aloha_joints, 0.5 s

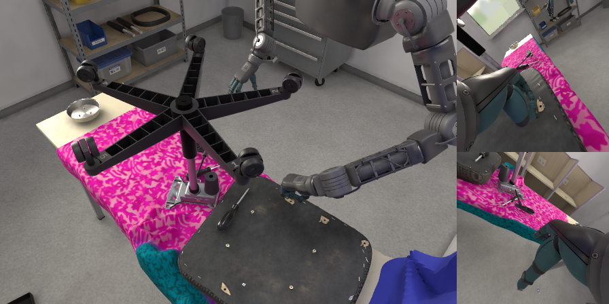R joints -66 56 -13 134 -37 -42 83, 163 -282 137, 0 0 -100, 100 0 0, 96, tips 15 -12 123, 21 106 124, 4 106 125, -13 107 122. L joints -10 40 -17 99 76 -56 -71, 369 231 108, 2 -9 -100, -28 96 -9, 0, tips 18 -35 106, 19 -52 108, 6 -44 64, -10 -42 57. Torso joints 537. Base. Camera 940 666 1023, -41 -57 -71, -81 59 0
[-0.171, 0.703, -0.304, 1.736, 1.319, -0.984, -1.233, 0.00, 0.018, -0.035, 0.106, 0.019, -0.052, 0.108, 0.006, -0.044, 0.064, -0.010, -0.042, 0.057, -1.146, 0.985, -0.232, 2.333, -0.647, -0.741, 1.453, 1.00, 0.015, -0.012, 0.123, 0.021, 0.106, 0.124, 0.004, 0.106, 0.125, -0.013, 0.107, 0.122, 0.537, 0.000, 0.000, 0.000]

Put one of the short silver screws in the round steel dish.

[-0.499, 0.685, -0.164, 2.019, 1.018, -0.764, -0.802, 0.00, 0.018, -0.039, 0.104, 0.020, -0.048, 0.106, 0.006, -0.044, 0.065, -0.010, -0.042, 0.058, -1.147, 0.985, -0.232, 2.333, -0.648, -0.740, 1.453, 1.00, 0.015, -0.012, 0.123, 0.021, 0.106, 0.124, 0.004, 0.106, 0.125, -0.013, 0.107, 0.122, 0.537, 0.000, 0.000, 0.000]
